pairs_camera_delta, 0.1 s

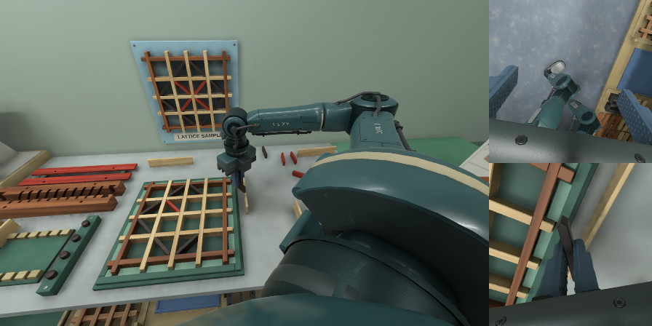R -21 63 586, 0 79 62, 75 -41 52, 9. L -463 399 54, 0 79 61, -11 -61 78, 110. Base. Head -50 38. Camera 495, 0 -79 -62

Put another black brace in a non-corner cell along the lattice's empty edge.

R: position x=-47 y=+18 z=-20 rotation rx=+0.1 ry=-5.0 rz=-3.9 grip=-9 | L: position x=+0 y=+0 z=+0
